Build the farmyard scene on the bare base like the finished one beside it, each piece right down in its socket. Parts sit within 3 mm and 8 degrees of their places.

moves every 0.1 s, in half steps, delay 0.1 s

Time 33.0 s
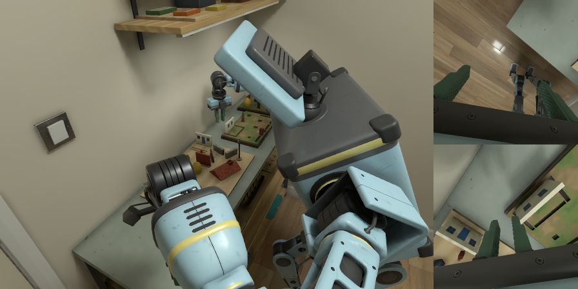C534 R496655542500600500589500546021e574602546 L476620333500600500509500600110e516584269

R459506458500464500500e457500499
R459508458498462500500e457498497
R457506460500462500500e454498494
R457508460500464500500
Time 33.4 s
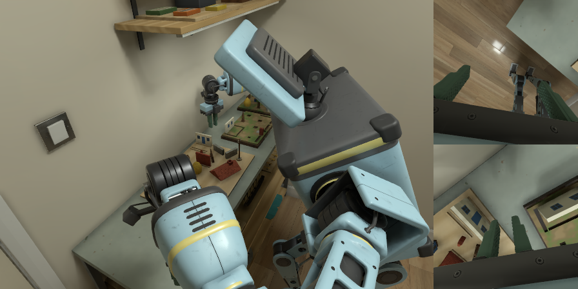C534 R487657533500600500572500569021e564603545 L476620333500600500509500600110e516583269

R458508462500464502500
R461510465500466500500
R470508472500474500500
R480508480500482500500
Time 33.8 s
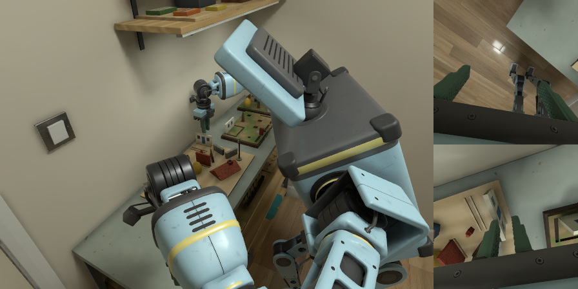C534 R478658525500600500552500585021e554603543 L476620333500600500509500600110e516584269

R490506491
hold
hold
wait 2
R500512498
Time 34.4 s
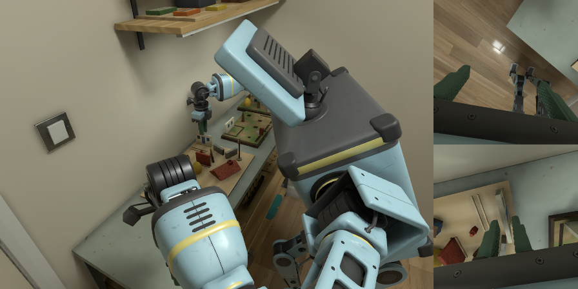C534 R476659523500600500547500588021e550604542 L476620333500600500509500600110e516584269

R499526498
R498530500
R498526500
R500520500
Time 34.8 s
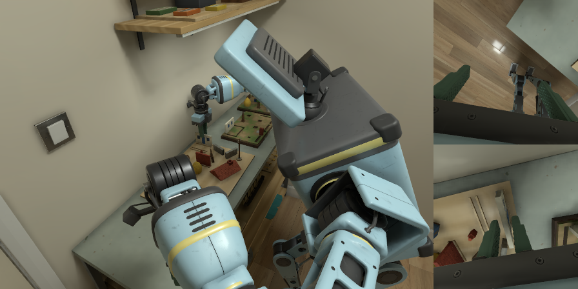C534 R476664523500600500547500588021e550605542 L476620333500600500509500600110e516584269

R500514500
R500508500
hold
hold
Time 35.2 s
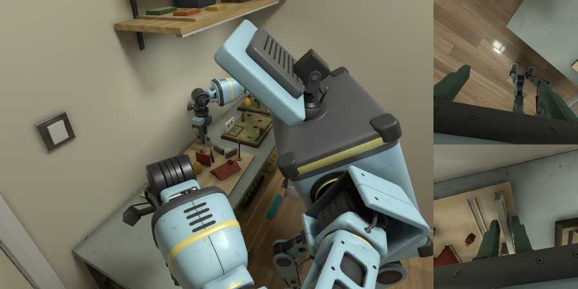C534 R476667523500600500547500588021e550606542 L476620333500600500509500600110e516584269

R500500500500500500479
hold
hold
hold
hold
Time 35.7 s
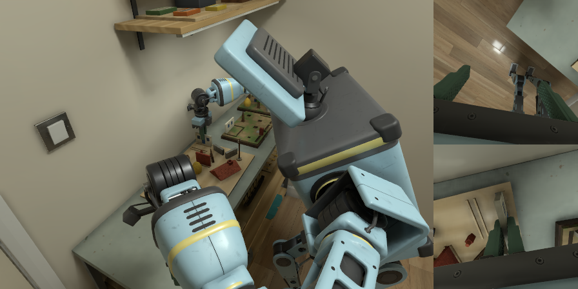C534 R476667523500600500547500588007e550606542 L476620333500600500509500600110e516584269

hold
R504480501500502500500
R507460504500508500500
R518458509500520500500
R529468514500530500500
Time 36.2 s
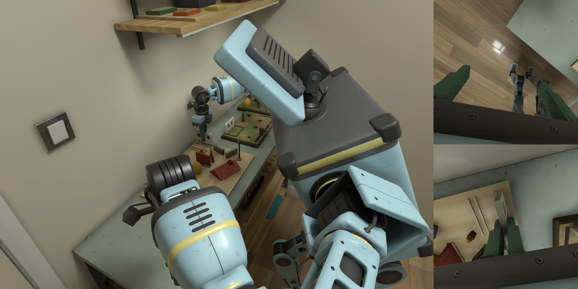C534 R477663523500600500550500587007e551605543 L476620333500600500509500600110e516584269

R537474516500536500500
R537476516500536500500
R537474518500536500500
R537474518500538500500
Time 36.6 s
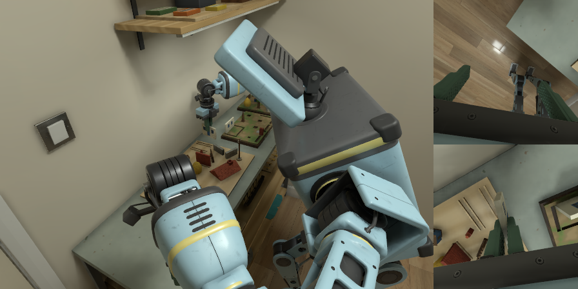C534 R484657526500600500570500572007e558603544 L476620333500600500509500600110e516584269

R537474516500538500500
R537474516498536500500
R537474518498536500500
R537476518500536500500
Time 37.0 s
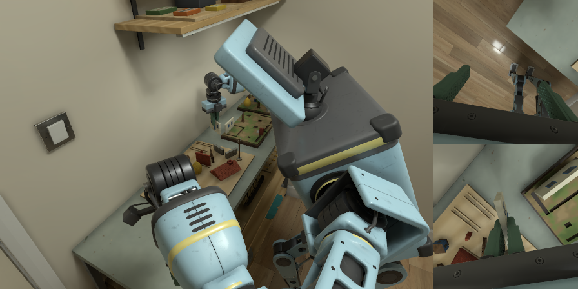C534 R492651530500600500587500549007e567602546 L476620333500600500509500600110e516584269

R537476516500536500500
R537474516500536500500
R537476518500536500500
R537482518500536498500
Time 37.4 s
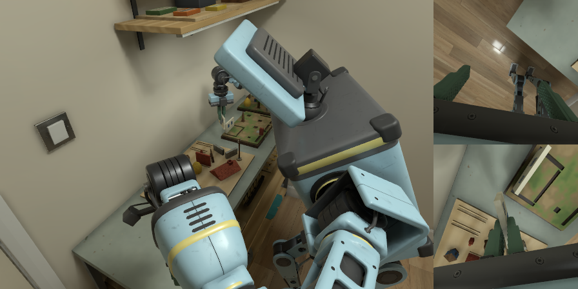C534 R500646534499600500597501524007e576601546 L476620333500600500509500600110e516584269

R535488515500536500500e533504500
R537494516500536500500e535506499
R539510518500536500500e540506496
R539528518500538500500
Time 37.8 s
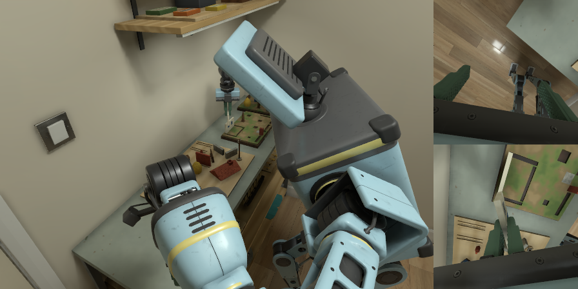C534 R508643537500600500600500496007e584601545 L476620333500600500509500600110e516584269

R537540516500536500500
R537544516500536500500
R535550517500534500500
R533556515500532500500
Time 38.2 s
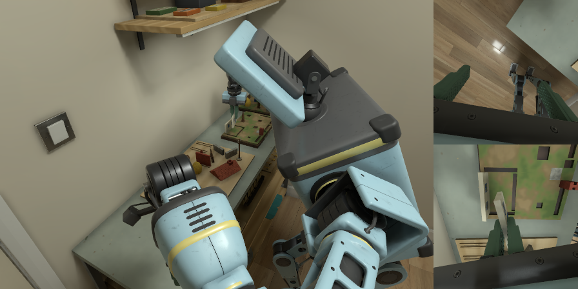C534 R516650541500600500595500469007e593602543 L476620333500600500509500600110e516584269

R526548513500526500500e529504493
R520534509500518500500
R509516504500510500500
hold
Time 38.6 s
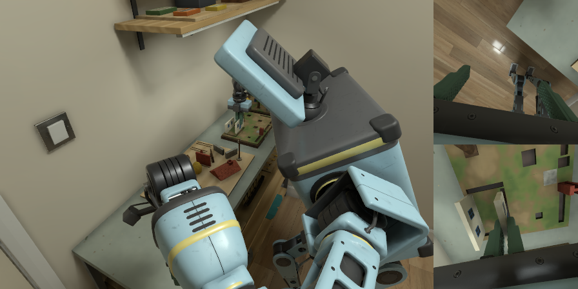C534 R522661544500600500587500451007e599602542 L476620333500600500509500600110e516584269

R500500500
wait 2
R500502500
R502506500
R502508500
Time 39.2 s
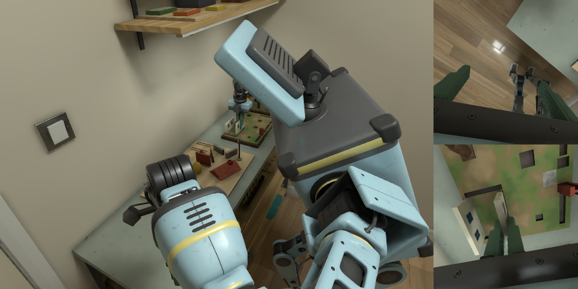C534 R523661544500600500586500449007e599602542 L476620333500600500509500600110e516584269

R500510500
R500510500
R500510500
R500510500
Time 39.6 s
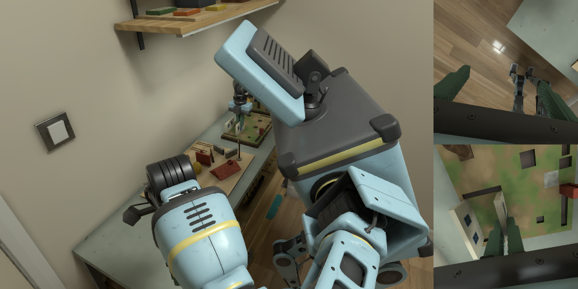C534 R523664544500600500586500449007e599602542 L476620333500600500509500600110e516584269

R500510500
hold
R500502500
hold
hold
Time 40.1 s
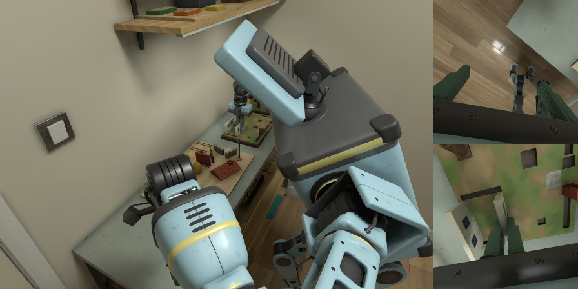C534 R523665544500600500586500449007e599602542 L476620333500600500509500600110e516584269

R500502500500500500510
R500502500500500500509
hold
hold
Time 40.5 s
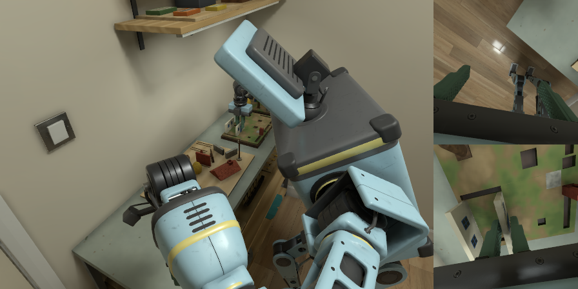C534 R523666544500600500586500449016e599602542 L476620333500600500509500600110e516584269

R500496500
R500490500
R500480500
R500468500
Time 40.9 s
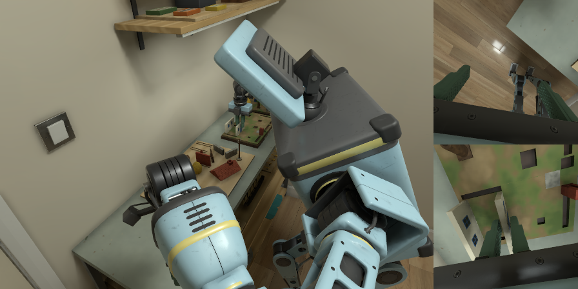C534 R523664544500600500586500449016e599602542 L476620333500600500509500600110e516584269

R495454495500500500503
R489438485500498500500
R472444464500496500508e471506509
R451468440500496500500
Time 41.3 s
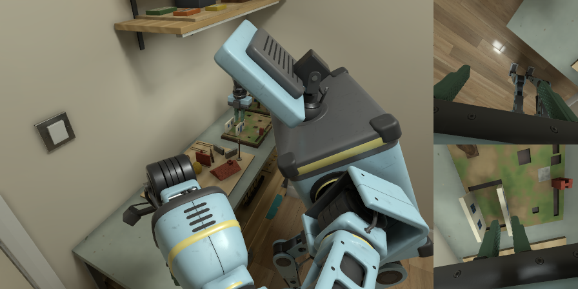C534 R521653542499600500587501450025e599601542 L476620333500600500509500600110e516584269

R439488422500496500509
R435498415500494500500
R435504417500494500509
R435504417500494500500
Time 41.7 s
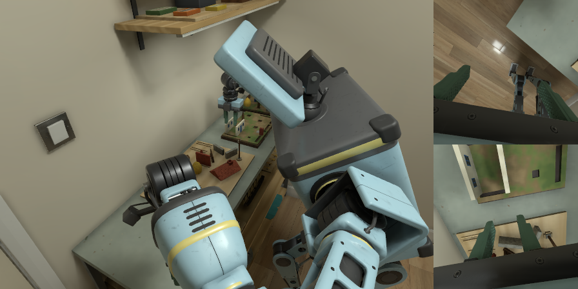C534 R508651525500600500589500453042e585602545 L476620333500600500509500600110e516584269

R435502417500494500509
R435502415500494500500
R437504418498494500507e404496490
R437502418498494500500
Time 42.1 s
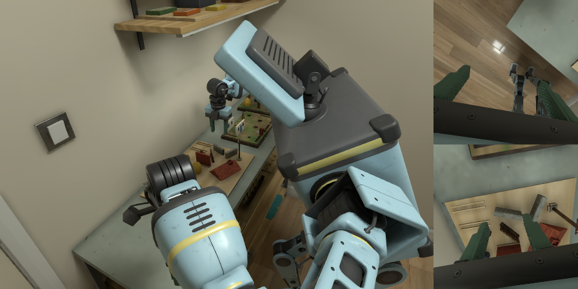C534 R494651507500600500590500457060e563602545 L476620333500600500509500600110e516584269

R437500418500494502503
R437504418500494502500
R437504418500494500500
R437502418500494500500
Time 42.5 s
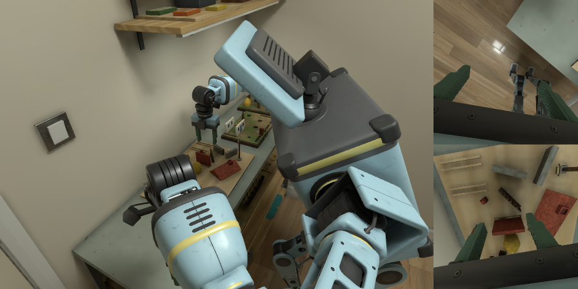C534 R480652489500600500592500462064e542602539 L476620333500600500509500600110e516584269

R437502418500494500500
R435504417500494502500e416496441
R435504417500494502500e421494436
R437502418500494502500e427496432
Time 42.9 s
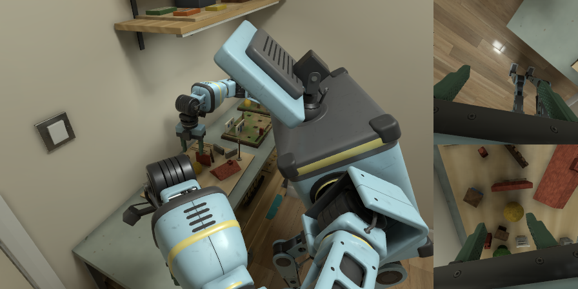C534 R466653471500600500594500466064e521602528 L476620333500600500509500600110e516584269

R437502418500494502500
R437502418502494500500
R439512422502494500500
R448528431500494502500
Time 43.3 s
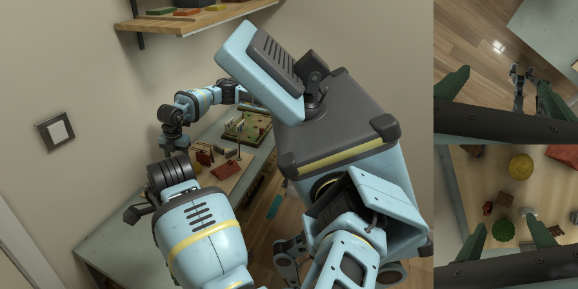C534 R452653453501600500595500470064e506601511 L476620333500600500509500600110e516584269

R463542453
R484546481
R497536497
hold
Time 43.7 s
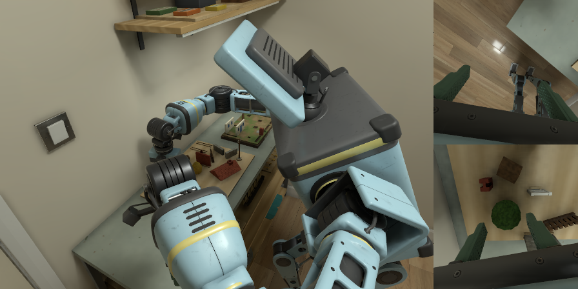C534 R446662444500600500596500472064e499605499 L476620333500600500510500600110e516584269

hold
hold
hold
R500514500
R500526500
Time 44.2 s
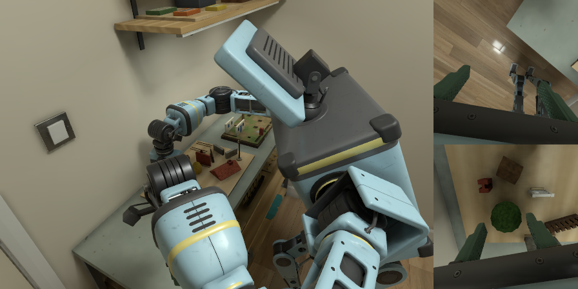C534 R446663444500600500596500472064e499606500 L476620333500600500509500600110e516584269

R502530500
R502526500
R502520500
R500514500
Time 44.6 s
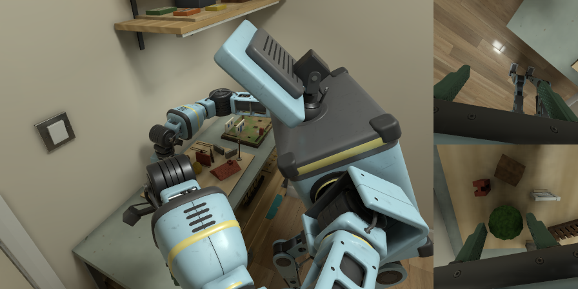C534 R446668444500600500596500472064e499609500 L476620333500600500509500600110e516584269

hold
hold
R500500500500500500474
hold
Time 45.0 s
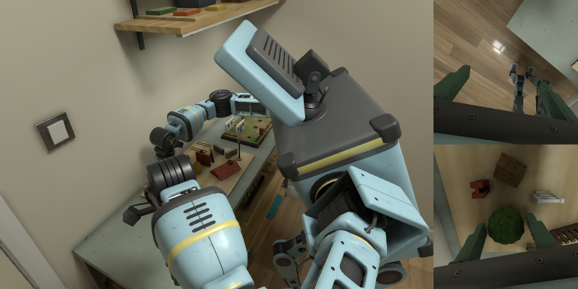C534 R446670444500600500596500472064e499610500 L476620333500600500509500600110e516584269

hold
hold
hold
hold
R500478500
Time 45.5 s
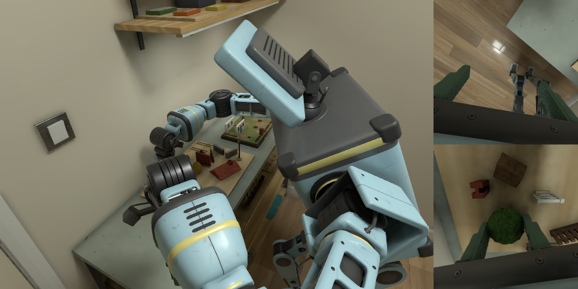C534 R446670444500600500596500472052e499610500 L476620333500600500509500600110e516584269

R503452505
R510428517
R521418532500502500500
R531426547500504500500
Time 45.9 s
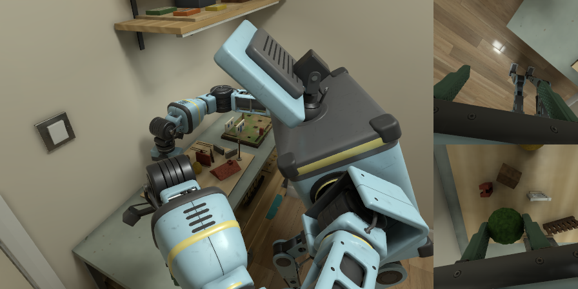C534 R447659447499600500596501472052e500606502 L476620333500600500509500600110e516584269

R542442562e538468559
R548468577500504498500e550480569
R554488586500506498500e563494576
R558498589e571500576
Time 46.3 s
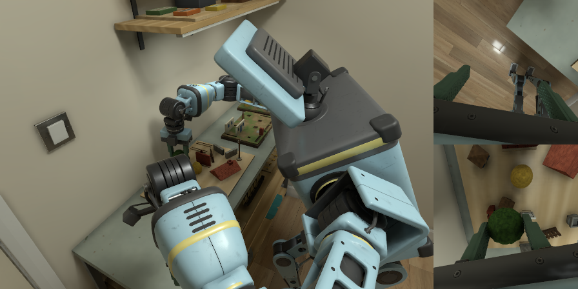C534 R457648461499600500595501469052e508599514 L476620333500600500509500600110e516584269

R558500587499504498500
R556496587500506498500
R556498587500506498500
R558498589500504500500
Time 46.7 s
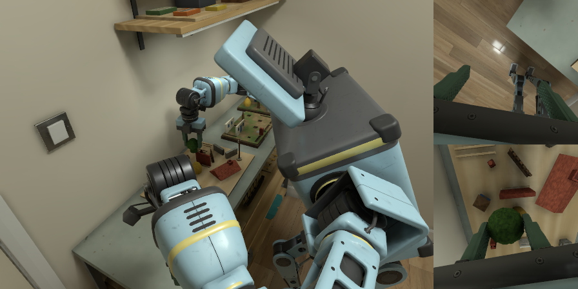C534 R469648481500600500594500465052e525600530 L476620333500600500509500600110e516584269

R558498589500504500500
R558498589500504500500
R558498589500506498500
R556498587
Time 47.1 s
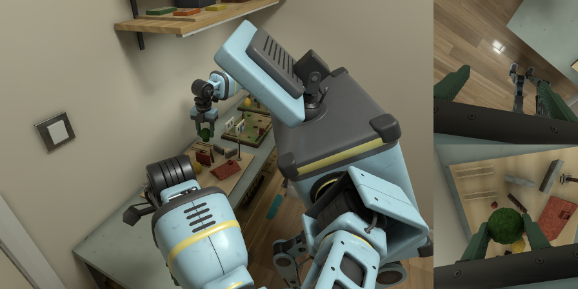C534 R482648500499600500592501462052e544601540 L476620333500600500509500600110e516584269

R556498587500504500500
R556498587500506500500
R556498587
R558498589500504498500
